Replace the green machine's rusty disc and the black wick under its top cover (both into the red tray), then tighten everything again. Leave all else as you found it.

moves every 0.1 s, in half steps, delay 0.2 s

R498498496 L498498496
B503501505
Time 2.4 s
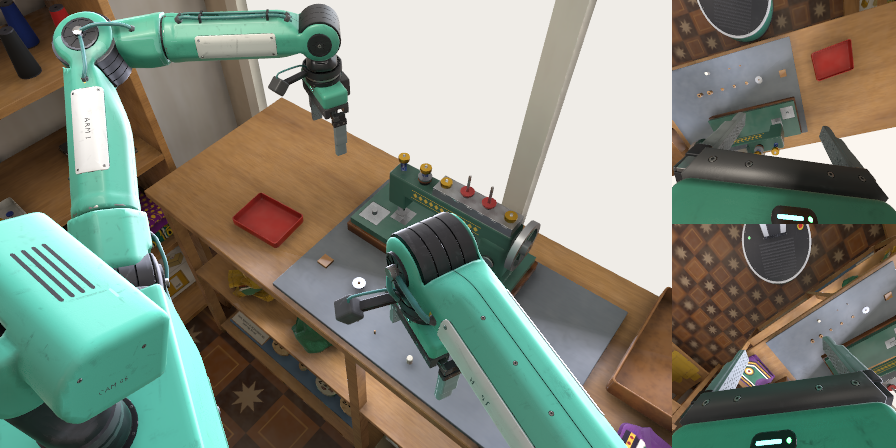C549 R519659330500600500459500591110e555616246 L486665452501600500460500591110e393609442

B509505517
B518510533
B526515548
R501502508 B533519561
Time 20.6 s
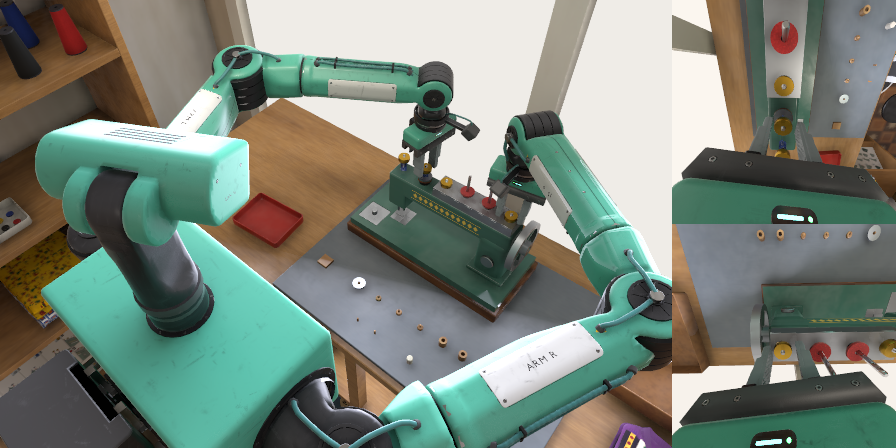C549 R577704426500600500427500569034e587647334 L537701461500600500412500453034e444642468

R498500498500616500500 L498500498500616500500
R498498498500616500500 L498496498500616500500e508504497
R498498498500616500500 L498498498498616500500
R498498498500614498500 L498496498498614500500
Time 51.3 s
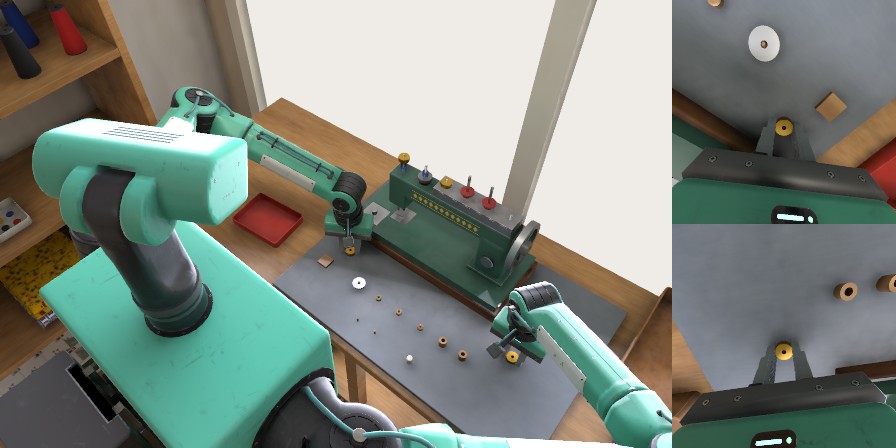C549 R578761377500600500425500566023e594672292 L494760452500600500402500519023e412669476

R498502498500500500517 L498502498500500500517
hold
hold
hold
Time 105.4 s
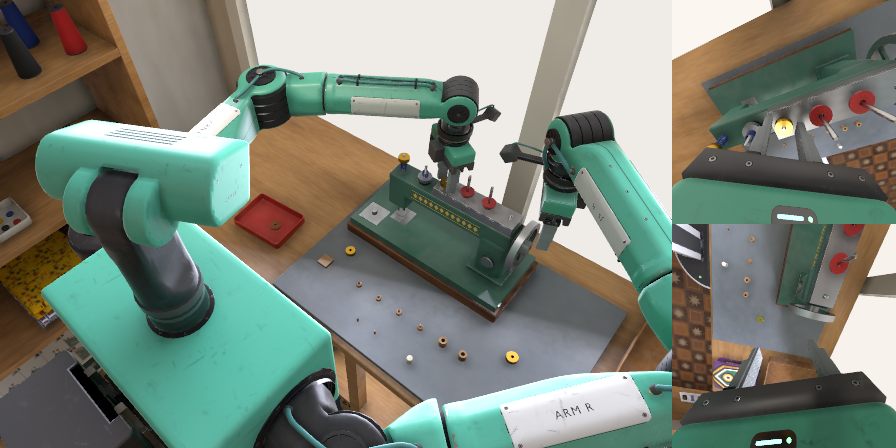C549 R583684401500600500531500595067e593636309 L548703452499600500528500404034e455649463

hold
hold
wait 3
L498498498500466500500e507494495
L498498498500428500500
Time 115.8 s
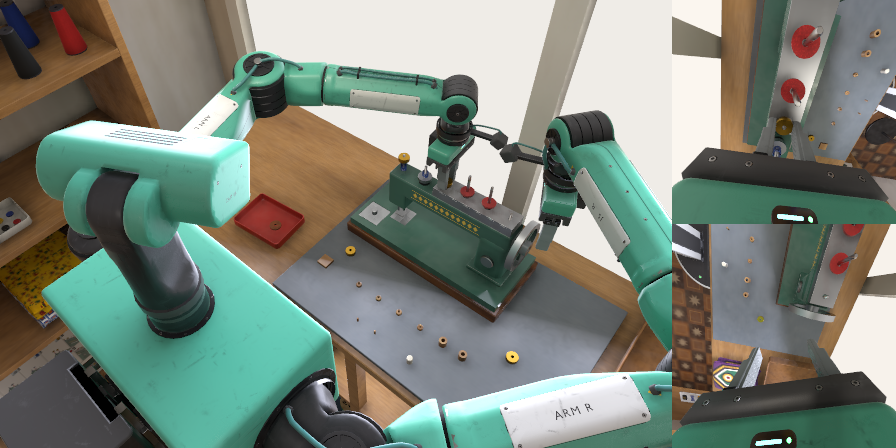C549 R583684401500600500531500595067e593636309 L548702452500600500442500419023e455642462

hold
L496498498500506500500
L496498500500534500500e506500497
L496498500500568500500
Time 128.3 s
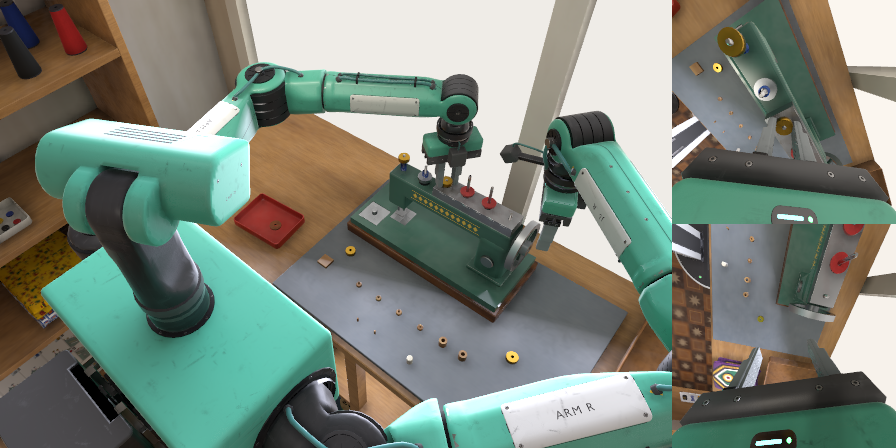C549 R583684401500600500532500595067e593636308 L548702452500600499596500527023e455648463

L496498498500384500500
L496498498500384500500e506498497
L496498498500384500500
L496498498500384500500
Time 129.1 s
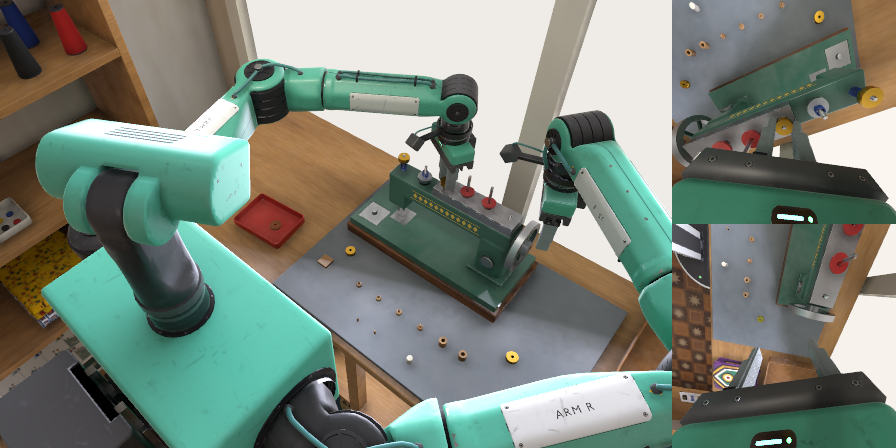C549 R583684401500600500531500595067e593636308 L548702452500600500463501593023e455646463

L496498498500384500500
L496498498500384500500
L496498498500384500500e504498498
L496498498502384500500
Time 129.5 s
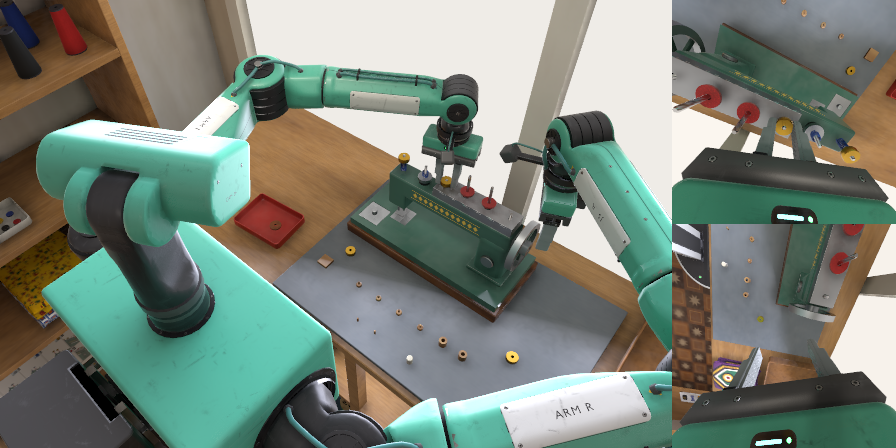C549 R583685401500600500531500595067e593636309 L548702452500600500406500535023e455644462

L496498498502386500500e507492495
L496498498500384500500
L496498498500394500500
L498498500502414500500e507496495
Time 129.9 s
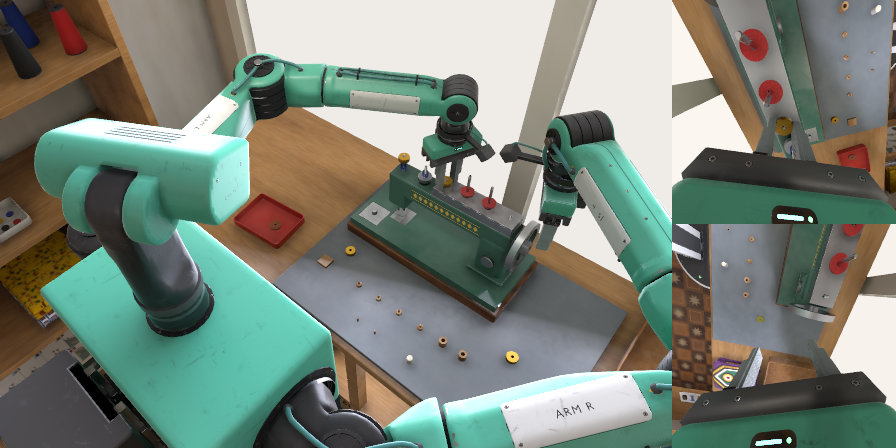C549 R583684401500600500532500595067e593636308 L548702452500600500416500446023e455642462

L498494500502442500500
L498490498
L496488498500494500500
hold
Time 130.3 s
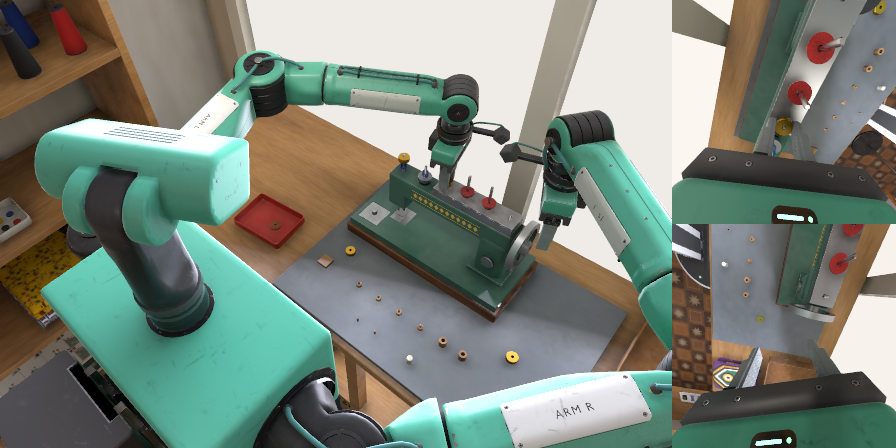C549 R583684401500600500531500595067e593636308 L548702452500600501456500410023e455641462

hold
hold
L498492498
L498488498
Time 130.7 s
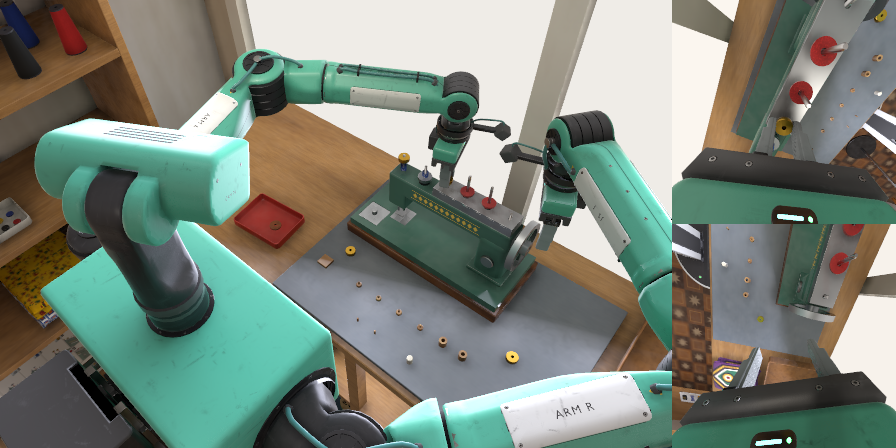C549 R583684401500600500531500595067e593636309 L548701452500600500456500410023e455641462

L498480500500500498500
L494472499500502498500
L479452494500516500500
R494494501 L458442489498530500500
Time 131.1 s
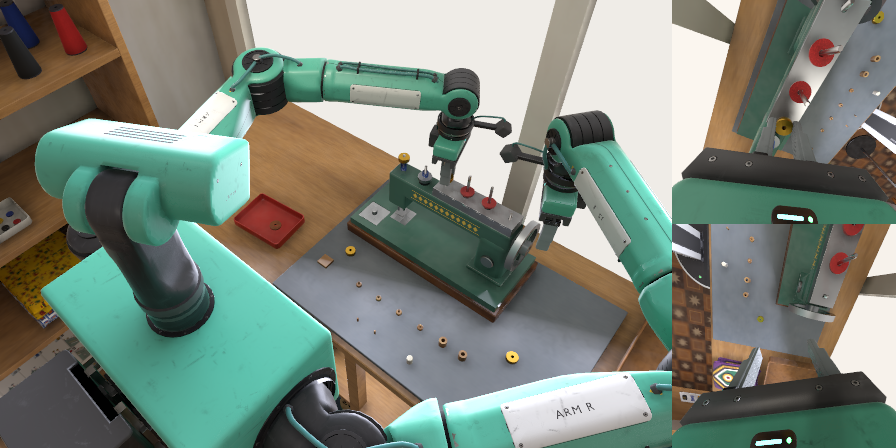C549 R583684401500600500531500595067e593636309 L548698452500600500456500410023e455640462

R489480511500508500500 L427460480498538500500e441480527
R481466528500518500500 L400488473500540500500e422488535
R463470561500522498500 L386508471500540500500e416498536
R448484587500522498500 L388516471498540502500
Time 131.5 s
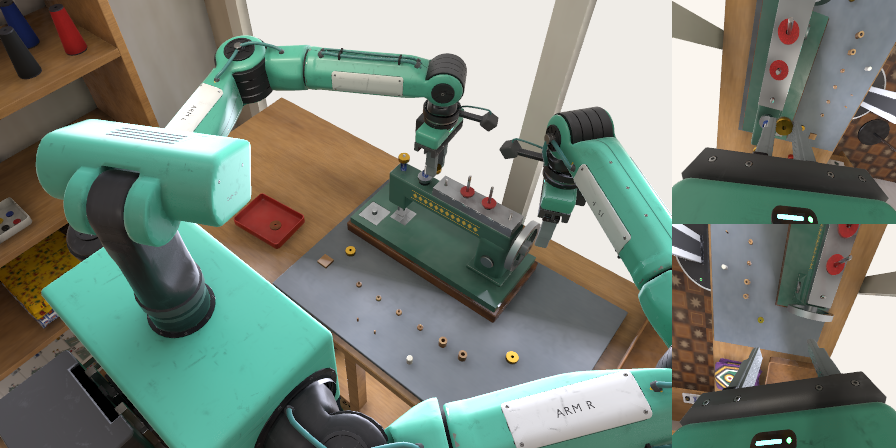C549 R582682402500600500535500594067e592635309 L538690449500600500438501422023e447635465

R441496602500522500500 L394532472498540502500
R442498604500522500500 L404552475498540502500
R443498601500522500500 L425576479498540500500
R446504593502522500500 L446594482498540500500
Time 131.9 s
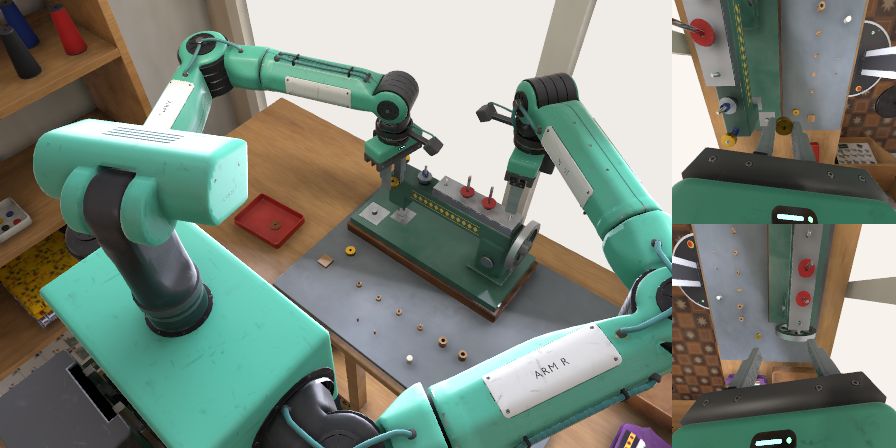C549 R572679420500600500550500587067e587632326 L515695444500600501418501443023e429636472

R460528567502522500500 L468606488500540500500e487550508
R477550541502520500500 L487612493500540502500
R492540515502514500500 L497612494500540500500
L500612496500540500500
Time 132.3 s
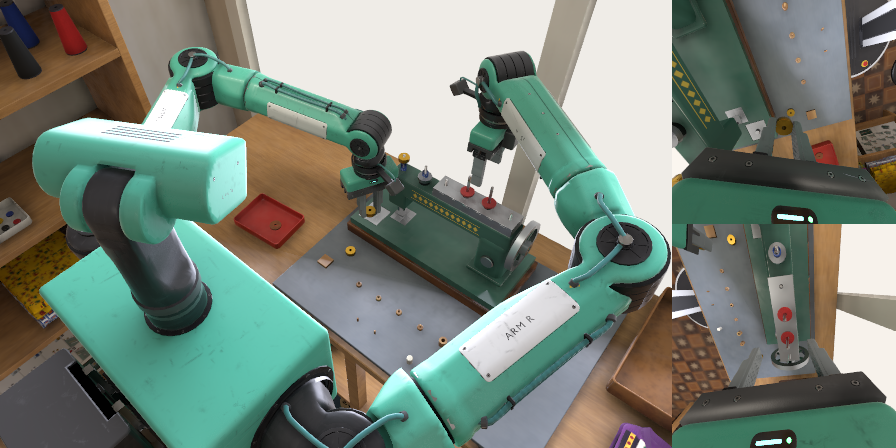C549 R562685439500600499564500577067e578634347 L505718441500600500404500472023e421648476

L498610496500540500500e516554496
L498608496500540500500e519552494
L498596498500540498500e519548492
R500504498 L500584498500538498500
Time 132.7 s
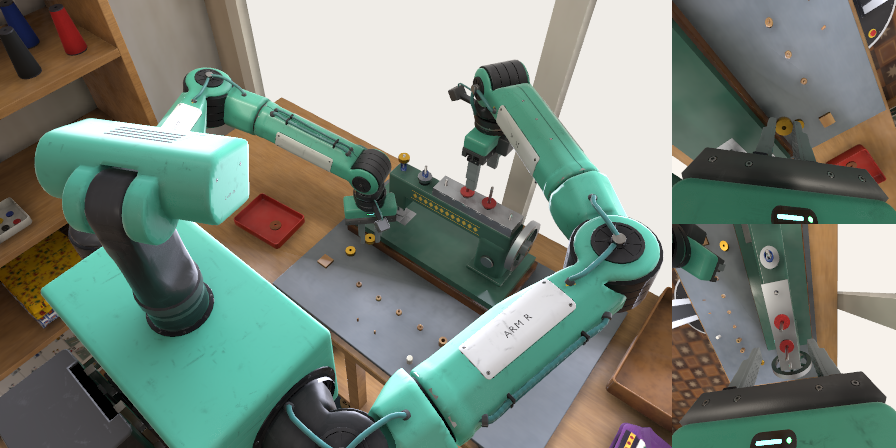C549 R562687439500600500566500575067e577635347 L506739441499600500400499497023e422657475

R500530498 L500566498500524500500
R500556496 L498552498
R500570496 L500536498
R500572496 L500524498502500498500
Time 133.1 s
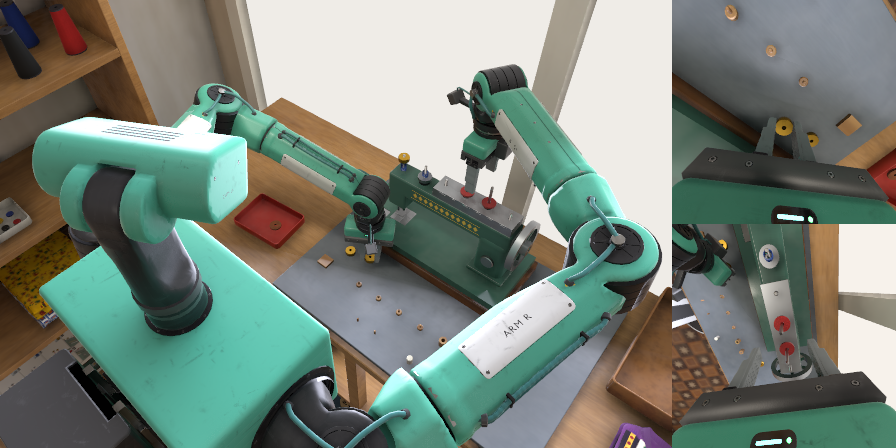C549 R562691439500600500566500575067e578636347 L506755441499600499402500519023e425666474

R498566498 L500514498
R498554496 L498508498
R498530498
R500512498
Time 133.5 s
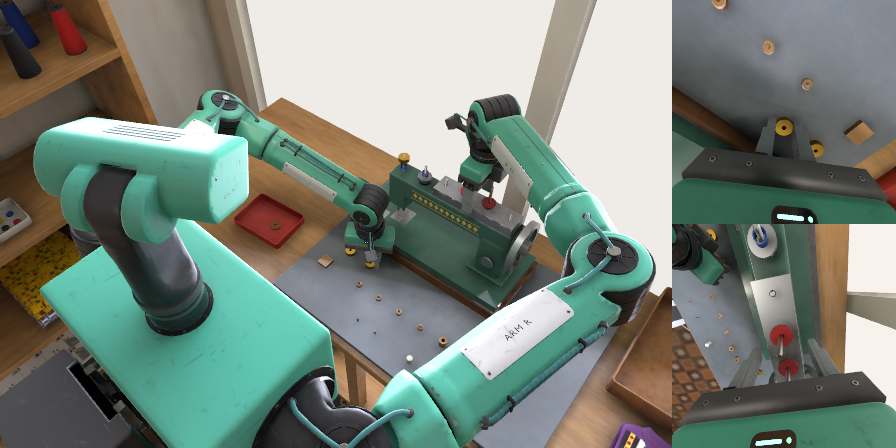C549 R562706439500600500566500575067e579645348 L506760441500600500402500519023e426670473

hold
hold
R498498498500500500460
R498498498500500500460
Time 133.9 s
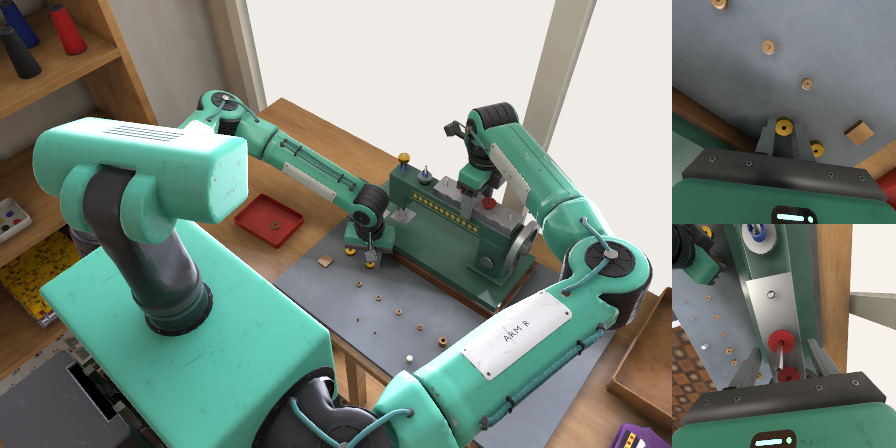C549 R562708439500600500566500575067e579646348 L506760441500600500402500519023e426670473

R500498498500500500460
R500498496500500500460
R500498496500500500490
R500498498500500500490
R500498498500500500490
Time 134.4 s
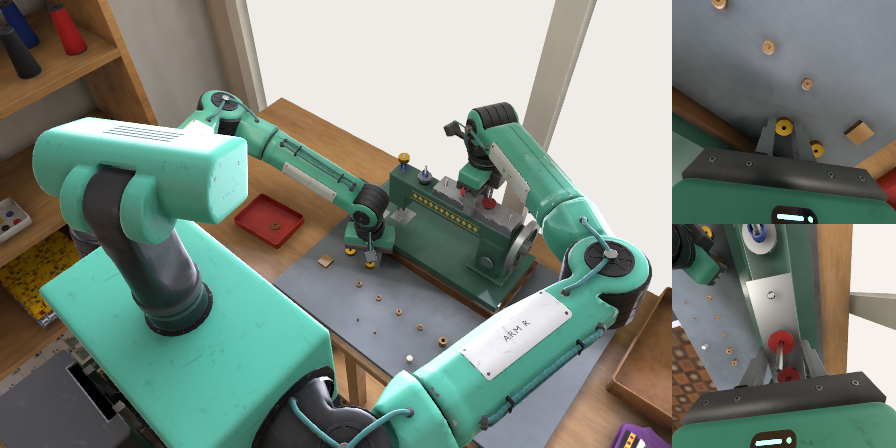C549 R562708439500600500566500575048e579646348 L506760441500600500402500519023e426670473

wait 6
R500498496
R502498496
hold
hold
L498504496500500502517
hold
hold
L500500498
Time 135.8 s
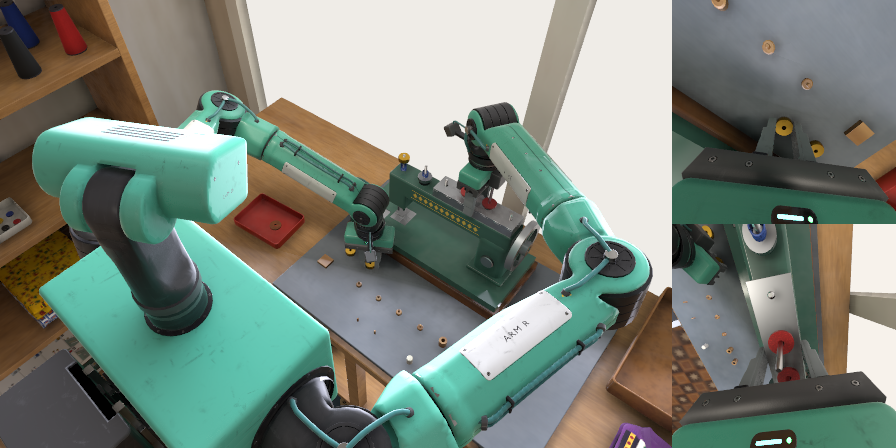C549 R562708439500600500566500575048e579646348 L506761441500600500402500519027e426670473

R502494496 L500494498
R502486496 L500486498
R502472496 L502474498
R500458496e495476505 L500464498e498478504
R500448496 L500446498500502500490e495468507
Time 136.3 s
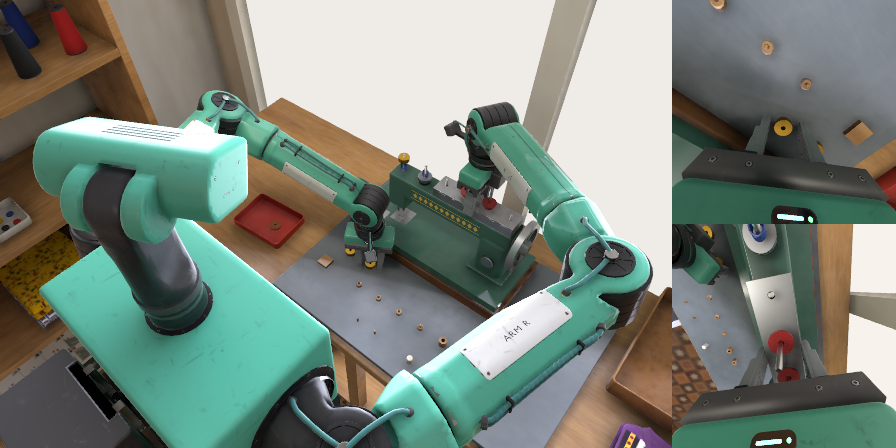C549 R562708439500600500566500575048e579646348 L505760441500600500402500519040e426670473

R500444496 L500424498500510500500e493460507
R507444487 L500404498500514500500e491448507
R521446471 L500392498500516500500
R538458449 L504384498500516500500
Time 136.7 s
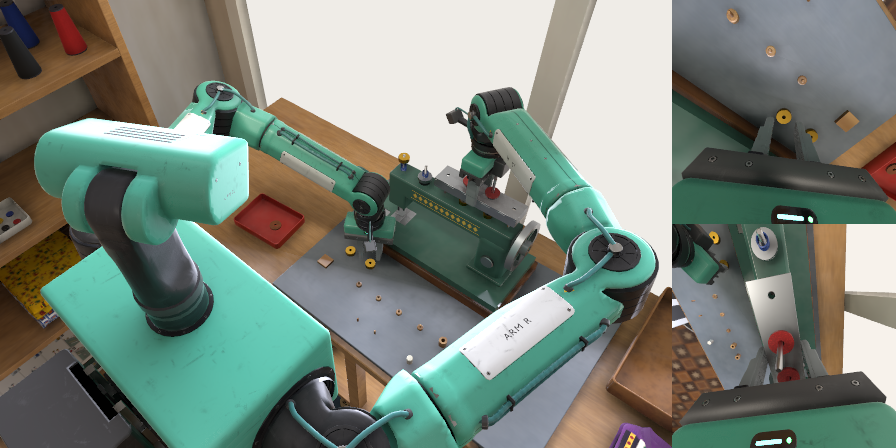C549 R562699439500600500566500575048e579641347 L506749441500600500402500522030e424664475

R554478427 L510384497500516500500
R564492414 L522388495500516500500e510444497
R568496409 L538392496500518500500
R566496412 L554402494500518502500
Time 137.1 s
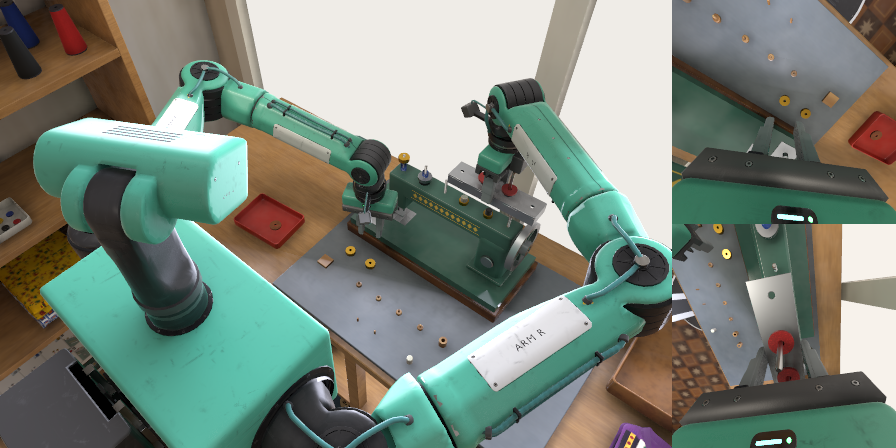C549 R569691430500600500566500575048e583637338 L506726441500600500406500533030e422652476

R566496414 L570412494500516502500
R566496414e523504419 L584426494500516500500
R566496412e518502417 L596440495500516500500
R564494412e513500424 L602452494500516500500
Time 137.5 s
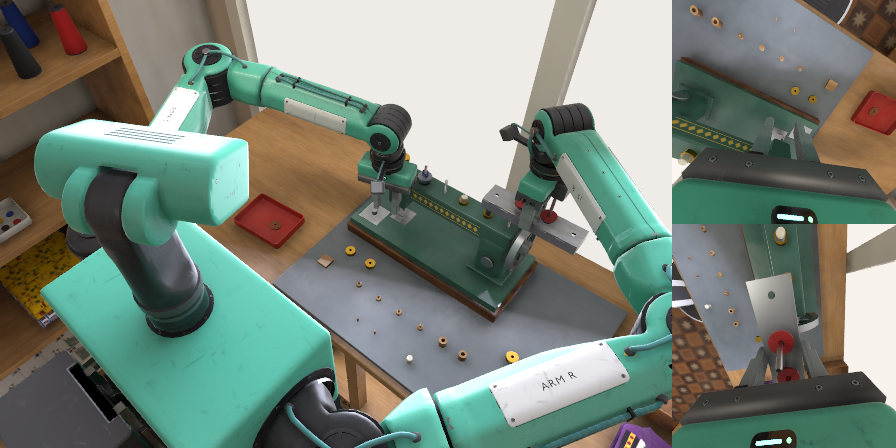C549 R583691412500600500566500575048e591638319 L517706440500600500410500544030e430642473

R564494414 L606462492500516500500
R558494425 L608466493500516498500
R543496441 L608470493502516498500e597494438
R526496461 L596482495502516498500e589496437
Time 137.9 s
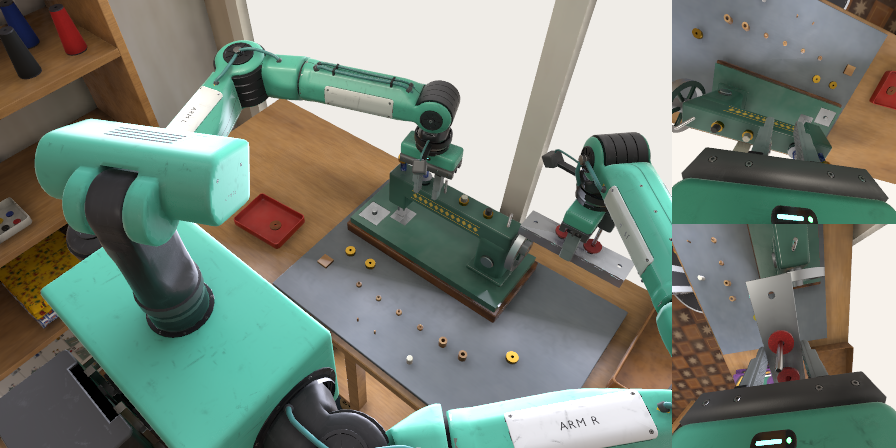C549 R598690394500600500566500575048e594638300 L538695439499600500416499555030e449638465

R508494483 L574504497502518498500
L542520501500514498500
L516526502
L500518502
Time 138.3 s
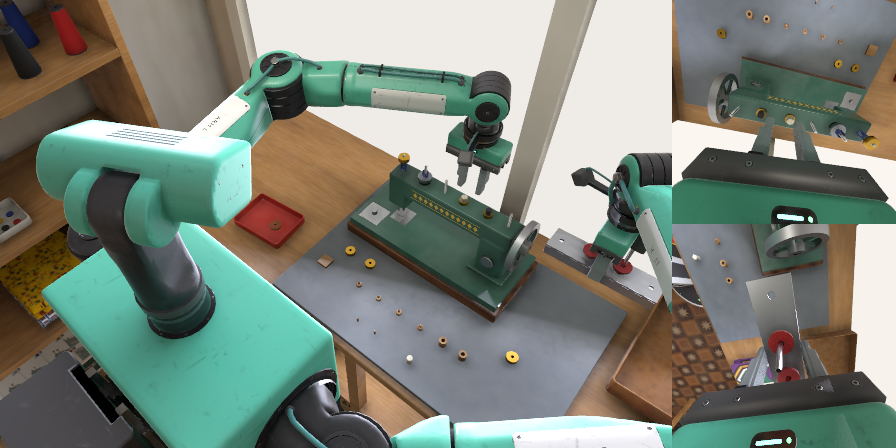C549 R605690385500600500566500575048e594639292 L559692437499600500423500564030e466638453

L496508498
R498496498
L496500498
hold
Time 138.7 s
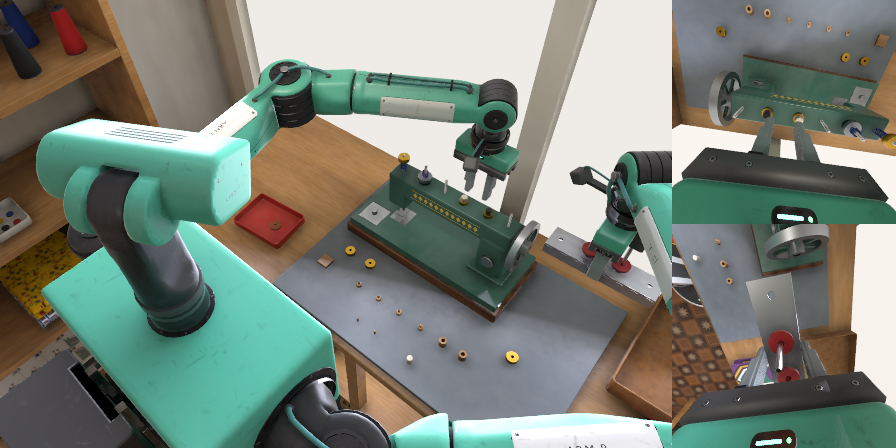C549 R604690385500600500566500575048e594639292 L561696438500600499425500567030e468640452

hold
hold
hold
R496496498
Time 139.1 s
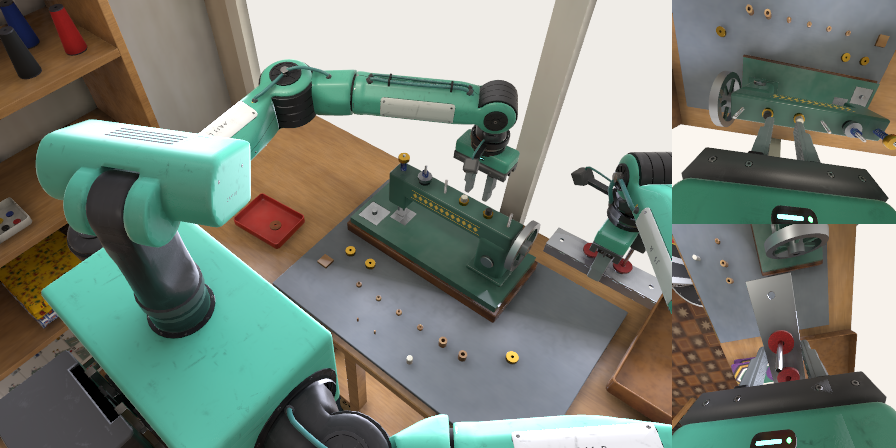C549 R604690385500600500566500575048e594639292 L561696438500600500425500566030e468640452

hold
hold
R494496501
hold
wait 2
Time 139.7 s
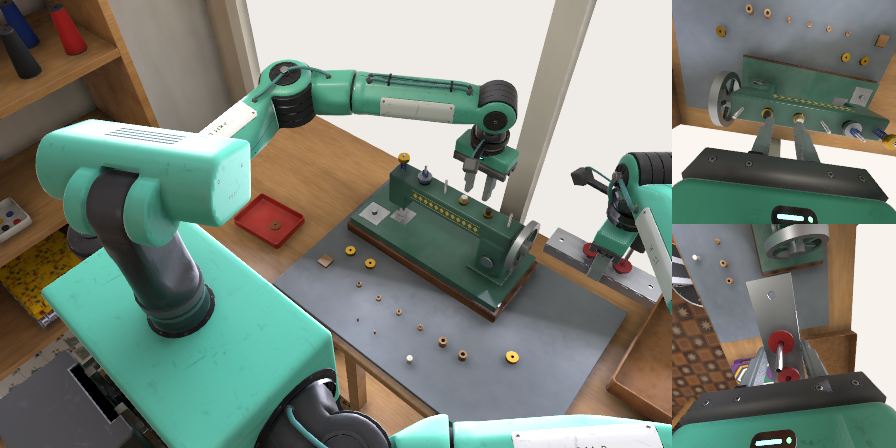C549 R604690385500600500566500575048e594639292 L561696438500600500425500566030e468640452

L509506493
L522516485
L530522480
L528522483502500500500
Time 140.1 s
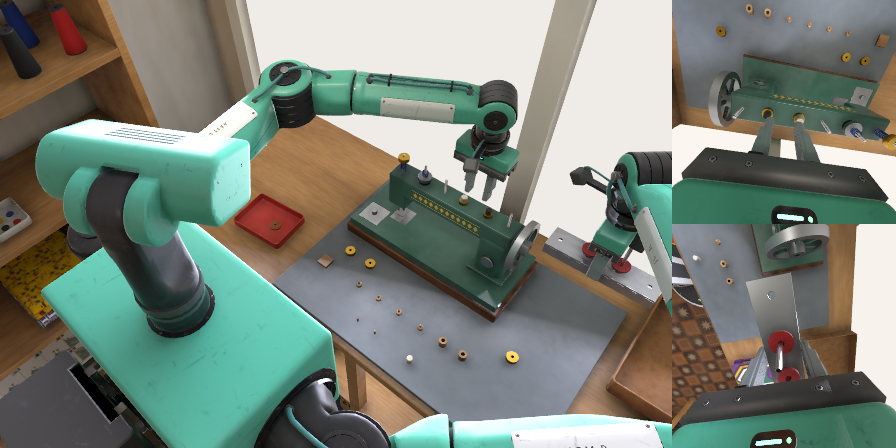C549 R604690385500600500566500575048e594639292 L562697437500600500425500566030e469641451

L517522490
L504522498
L496522500
L494522501
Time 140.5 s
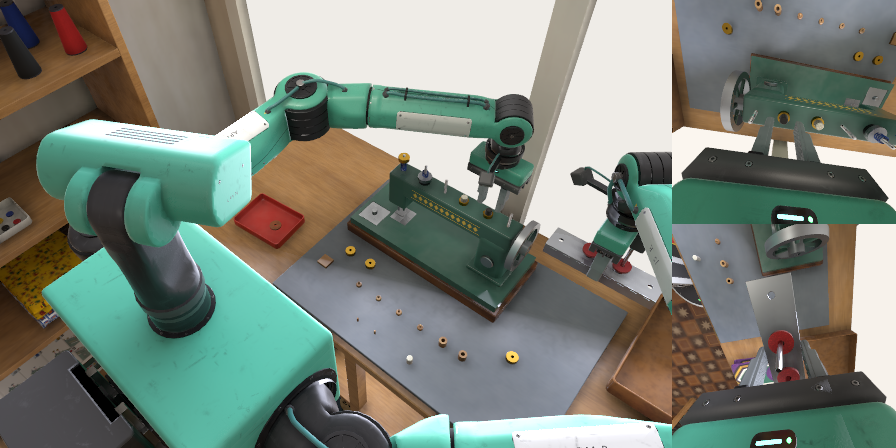C549 R604690385500600500566500575048e594639292 L568702434499600500425499566030e475644446

L496514498
L496506498
hold
hold
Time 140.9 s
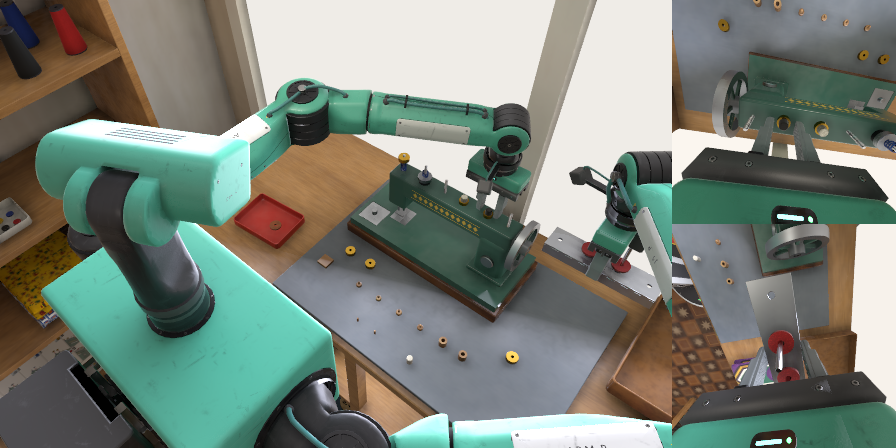C549 R604690385500600500566500575048e594639293 L568707434500600500425500566030e475647446

L496498500500500500470
hold
hold
hold
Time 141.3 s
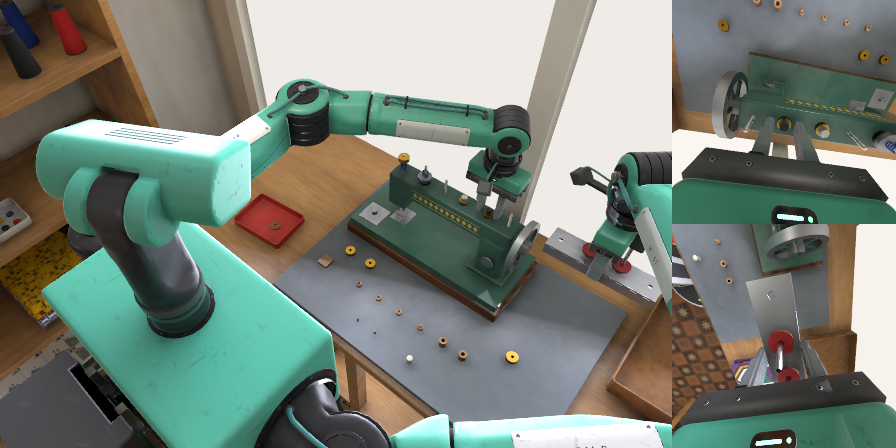C549 R604690385500600500566500575048e594639292 L568707434500600500425500566020e475647446

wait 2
L496490498
L496480498e505486493
L498466498
L496450498
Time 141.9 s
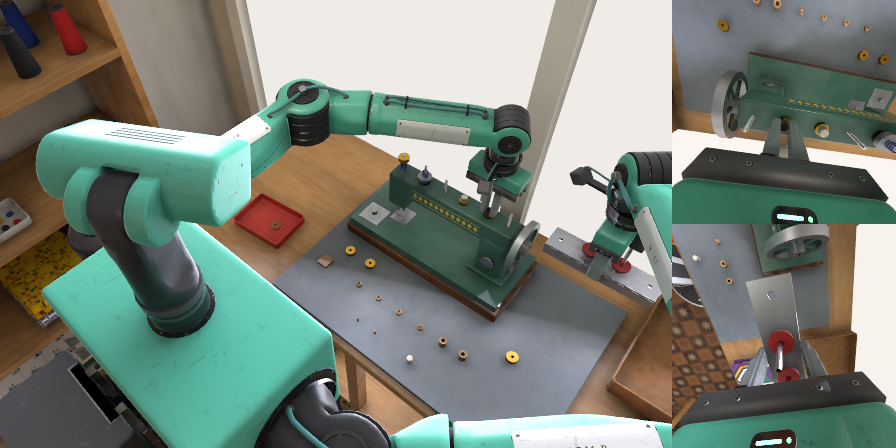C549 R604690385500600500566500575048e594639292 L568706434499600500425499566011e475647446

L492432501
L483420506
L458426517
L427444527e441468547
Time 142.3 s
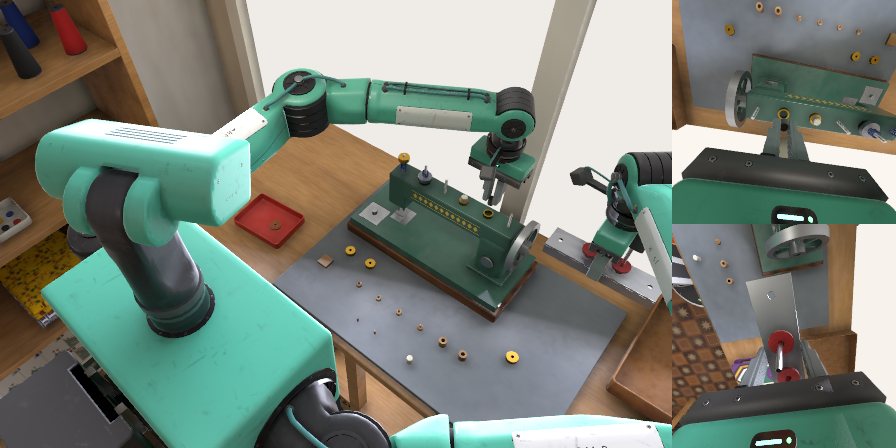C549 R604690385500600500566500575048e594639292 L567693434500600500425499566011e474639446

L405482533e419488564
L398518536498500500500e415504564
L396540538
L398544538
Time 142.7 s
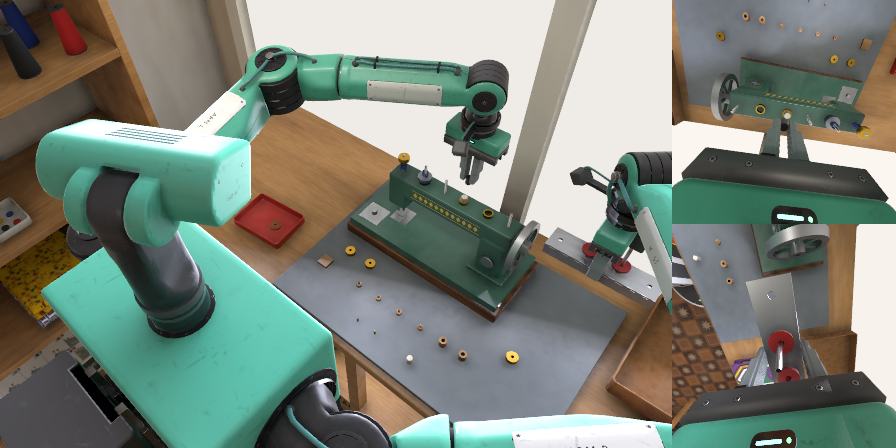C549 R604690385500600500566500575048e594639293 L553687440500600501425500567011e463635455

L401544534
L397546534
L398544536e412520537
L398544536e409516531
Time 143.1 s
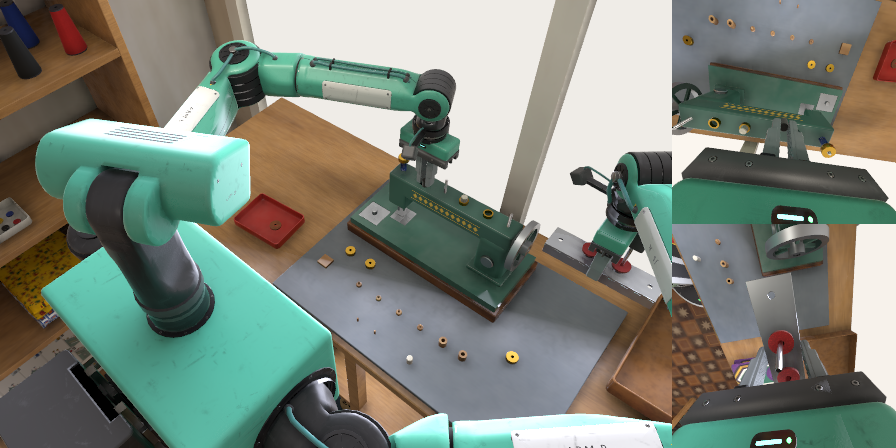C549 R604690385500600500566500575048e594639292 L533696447500600500425500567011e444639468

L398542536
L400544536
L400542536
L400542536
